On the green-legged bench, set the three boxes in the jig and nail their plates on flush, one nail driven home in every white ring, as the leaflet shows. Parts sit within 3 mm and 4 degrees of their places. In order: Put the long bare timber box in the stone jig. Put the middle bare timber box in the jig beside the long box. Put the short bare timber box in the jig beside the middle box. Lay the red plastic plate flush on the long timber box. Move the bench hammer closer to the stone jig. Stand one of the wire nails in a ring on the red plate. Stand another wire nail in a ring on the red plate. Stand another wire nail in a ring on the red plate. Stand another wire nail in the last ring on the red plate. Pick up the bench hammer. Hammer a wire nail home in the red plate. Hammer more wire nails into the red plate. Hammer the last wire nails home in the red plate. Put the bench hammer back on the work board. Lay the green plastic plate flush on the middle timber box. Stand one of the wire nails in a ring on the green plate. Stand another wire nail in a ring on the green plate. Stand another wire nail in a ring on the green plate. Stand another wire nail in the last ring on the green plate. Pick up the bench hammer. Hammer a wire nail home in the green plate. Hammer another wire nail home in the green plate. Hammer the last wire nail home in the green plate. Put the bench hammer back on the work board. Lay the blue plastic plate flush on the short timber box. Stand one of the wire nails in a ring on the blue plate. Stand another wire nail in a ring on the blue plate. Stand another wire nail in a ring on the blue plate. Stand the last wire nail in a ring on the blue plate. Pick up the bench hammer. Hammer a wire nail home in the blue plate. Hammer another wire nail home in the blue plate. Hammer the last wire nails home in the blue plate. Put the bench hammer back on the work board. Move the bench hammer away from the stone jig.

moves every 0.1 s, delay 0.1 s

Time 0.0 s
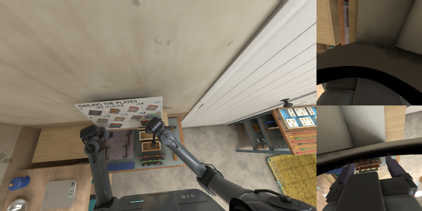C570 R496692272500600500600500509094e561652211 L413699264500600500600500509094e447650180 E495569

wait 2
R500500501 B499500501
R500500502 B498500501
R501500503 B497500502
R501500504500501500500 B496500502
R501500505 B495500503
R502500506 B494500503
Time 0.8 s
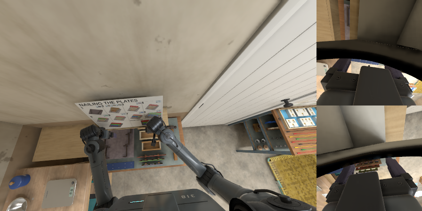C570 R496692274500600500600500508094e561652212 L413699264500600500600500509094e447650180 E495569

R502500507500501500500 B494500504
R502500508 B493500505
R502500509500501500500 B492500505
R503500509 B491500505
R503500510500501500500 B490500506
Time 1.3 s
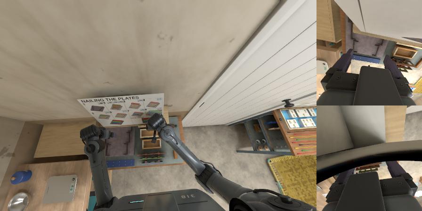C570 R498692278500600500600500507094e559652214 L413699264500600500600500509094e447650180 E495569

R503500512 B489500507
R503500512500502500500 B489501507
R504500512 B488501507
R504499513501501500500 B487501507
R505500513500502500500 B487500508
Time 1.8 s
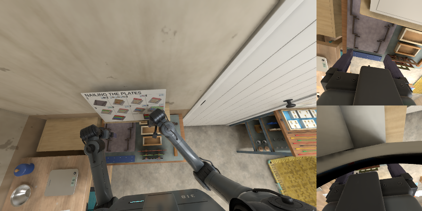C569 R499692285500600500600500504094e557652217 L413699264500600500600500509094e447651180 E495569

R506500514500502500500 B487500508
R506500516500502500500 B486501509
R506500516 B485501509
R505500515500501500500 B484501509
R507500516501502500500 B484501509
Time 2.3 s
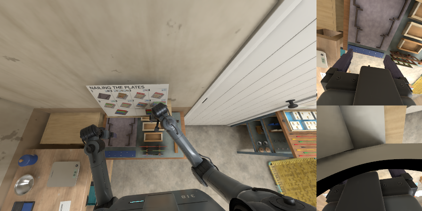C570 R502692292500600500600500501094e556651221 L413699264500600500600500509094e447650180 E495569

R507500516500502500500 B484502510
R507500516500502500500 B484502510
R507500517500502500500 B484502510
R509500517500502500500 B484502510
R509500517500502500500 B483502510
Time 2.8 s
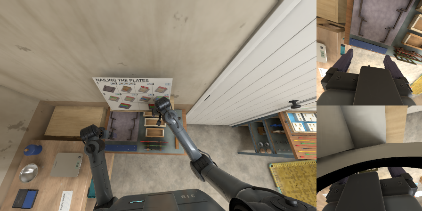C570 R506692302500600500600500497094e554650226 L413699264500600500600500509094e447650181 E495569

R508499517501502500500 B483502510
R509500517501502500500 B483502510
R510500517500502500500 B483502510
R510500516500502500500 B484502510
R509500516500502500500 B484502510
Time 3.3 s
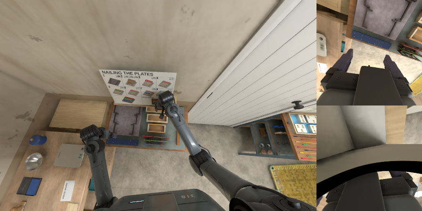C570 R512692312500600500600500493094e552648232 L413699264500600500600500509094e447650179 E495569

R510499517500502500500 B484501510
R510500516500502499500 B484501510
R510500516500502499500 B484502510
R509500515500502500500 B484502510
R509500514501502501500 B485502509
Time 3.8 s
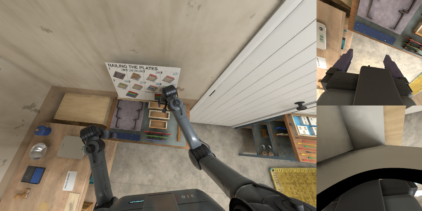C570 R517692320500600499599500490094e552646238 L413699264500600500600500509094e447650180 E495569

R511500514501502500500 B485502509
R510499514 B486502509
R509499513500501500500 B486502508
R509500512500502500500 B487501507
R509500511500502500500 B488501507
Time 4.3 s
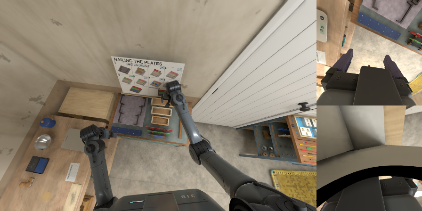C570 R522692329500600500599500486094e552643243 L413699264500600500600500509094e448650180 E495569

R509500511 B488501508
R508499511500501500500 B489502507
R507500509500502500500 B490502506
R506500509 B490501506
R506500508 B491501506
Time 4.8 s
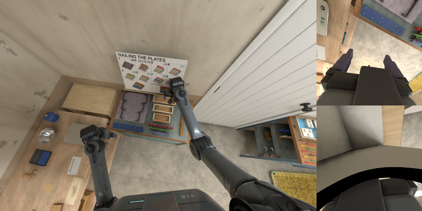C570 R526692334500600500599500483094e553642247 L413699264500600500600500509094e447650180 E495569

R506500507500501500500 B492501505
R504500507 B493501504
R504500506 B494501503
R504500505500501500500 B495501503
R503500504 B495500503
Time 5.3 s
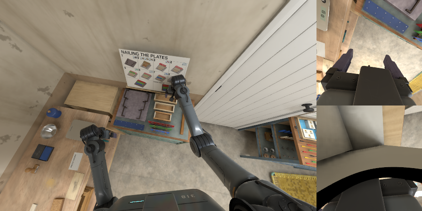C570 R529692338500600500598500482094e553640250 L413699264500600500600500509094e447650181 E495569

R502500503 B496500502
R502500502 B498500502
B499500501
R500499502
hold
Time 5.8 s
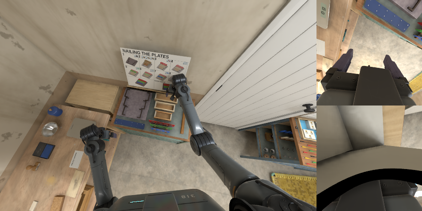C570 R530692339500600500598500481094e553639252 L413699264500600500600500509094e447650180 E495569

R500500500
hold
hold
R498503493504500501460 L502501508503500502460
R496506485508500502460 L504503519506500505460
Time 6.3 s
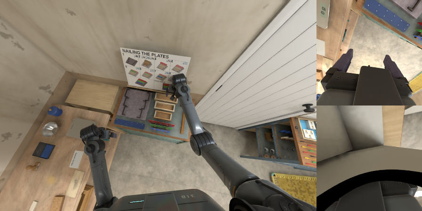C570 R530692339499600501598501481094e553639252 L413699265500600501600500509094e447651180 E495569

R495510475513500503460 L506506529508500509460
R493511470517500504500 L507506540512500512460
R492512468518499505460 L509506544514500512460
R492511470518498505460 L510507545514500512470
R493510478518496504470 L511507548515501510500
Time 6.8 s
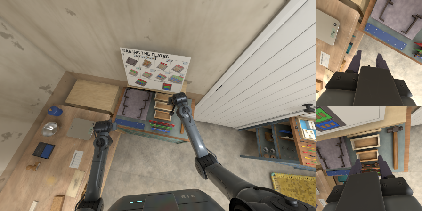C570 R526698323491594532598514485037e562651221 L418703287478595522597520511032e421649185 E495569

R495509484517493503500 L511507549517503507500
R497508491516491503500 L514507549518504502500
R497508496515489502500 L514506548517506498500
R498507500515488501500 L514505544517507495500
R499506503514487501500 L514504541516508493500
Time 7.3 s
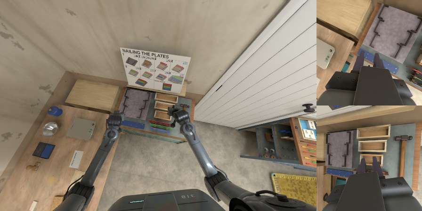C570 R524702318481582554598520505022e570652206 L424706311477584549597521510030e415648196 E495569

R499506505513487500500 L514504538515508492500
R500506508513487500500 L514503538515508491500
R500505509513486500500 L514503536515508491500
R500505509512485499500 L512503532514508492500
R500505510512485499500 L509502525510506494500
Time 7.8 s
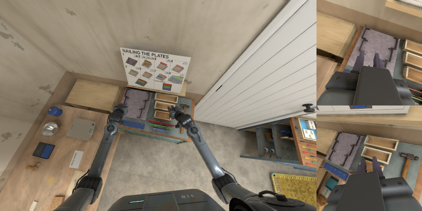C570 R524705322463565566592513538022e580651205 L431709333499567575600504498030e423650204 E495569

R500505510512486499500 L506501516507504496500
R500505509512486499500 L503500508
R500504508511487499500
R501503507508490500500
R500502504505494500500
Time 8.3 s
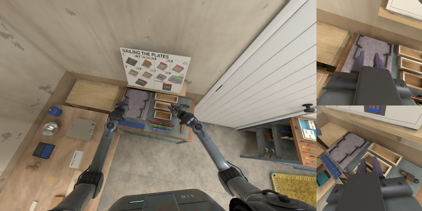C570 R524708327447552568580502561022e587649213 L433709337504562579600500495030e423650207 E495569

R500501501503497500500
hold
hold
hold
hold
Le484496503
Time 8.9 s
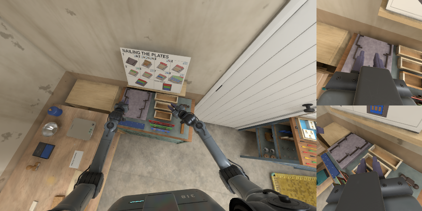C570 R524708328446550568578500563022e588649213 L433709337504562579600500495030e423650207 E495569

Le471491506
Le468488509
Le470487510
Le472487512
Le474486513
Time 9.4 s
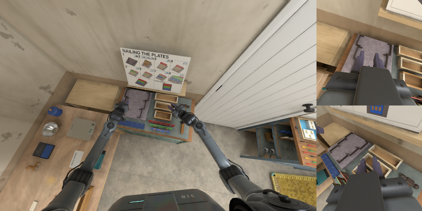C570 R524708328446550568578500563022e588649213 L433709337504562579600500495030e410645211 E495569

L500500500e476484514
Le478483516
Le480483516
Le482483517
Le484483517
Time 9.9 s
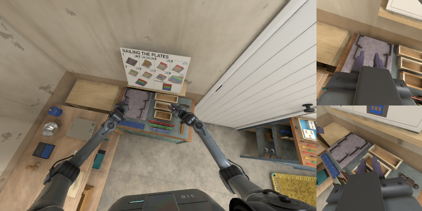C570 R524708328446550568578500563022e588649213 L433709337504562579600500495030e396634221 E495569

Le486483518
Le488482518
Le490482519
Le492482519
Le494483519
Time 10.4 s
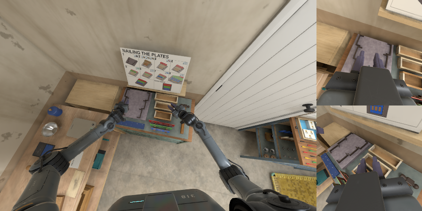C570 R524708328446550568578500563022e588649213 L433709337504562579600500495030e390625231 E495569

L500500500e495482519
Le496482519
Le498483519
Le500484518
hold
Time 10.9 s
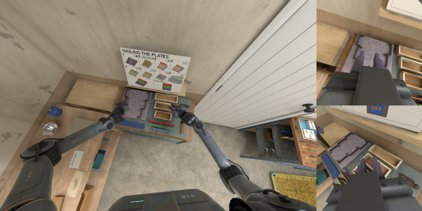C570 R524708328446550568578500563022e588649213 L433709337504562579600500495030e388617240 E495569

L500500500
R500500500
hold
hold
Re506498503
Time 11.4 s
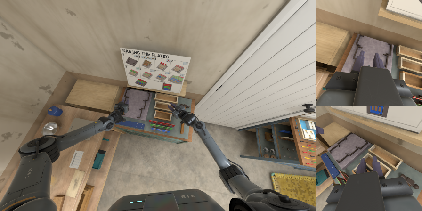C570 R524708328446550568578500563022e588649214 L433709337504562579600500495030e388615242 E495569

Re517495509
R500500501e524491515
Re525489517
Re523488518
Re521487519
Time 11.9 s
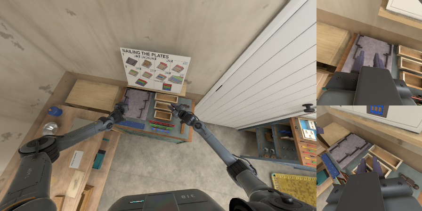C570 R524708328446550568578500563022e597645219 L433709337504562579600500495030e388615242 E495569

Re519486520
Re517486521
Re515486521
Re513485521
Re511485522 L500500500
